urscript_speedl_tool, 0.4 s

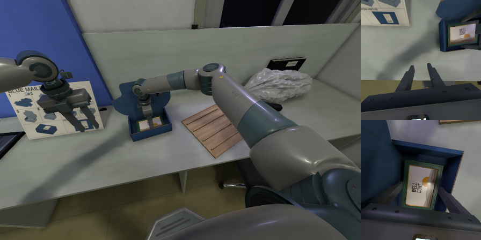R -190 574 522, 0 100 0, 36 -1 -93, 124. L -395 397 340, 0 100 0, 93 0 36, 44. Base. Head -20 46. Camera 611, 0 72 69, 100 0 0

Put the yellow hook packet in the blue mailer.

speedl(in_tool([0.067, 0.011, -0.154, 0.00, 0.00, -0.06]), a=5) # right
rq_move(9) # right
speedl(in_tool([0.000, 0.000, 0.000, 0.00, 0.00, 0.00]), a=5) # left
rq_move(167) # left
set_base([0.000, 0.000, 0.000])
set_head([0.00, 0.00])
